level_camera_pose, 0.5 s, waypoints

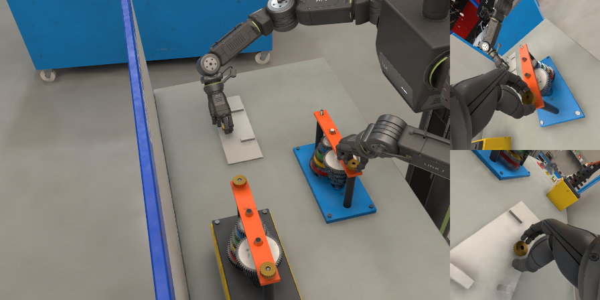R -78 1024 1168, 0 100 0, 29 0 -96, 41, tips 13 12 104, 20 66 105, 5 66 105, -8 34 56, -18 33 50. L 247 869 820, 0 100 0, 45 0 -89, 23, tips 13 -23 104, 20 -58 105, 5 -57 105, -9 -36 47, -19 -35 43. Base. Camera 1047, -6 70 72, 100 8 0
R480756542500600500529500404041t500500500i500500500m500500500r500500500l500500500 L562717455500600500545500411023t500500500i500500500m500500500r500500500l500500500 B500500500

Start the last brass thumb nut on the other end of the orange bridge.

R480756542500600500530500405019t500512500i500488500m500488500 L562717455500600500545500411008t501483495i498510497m500508497r500501500
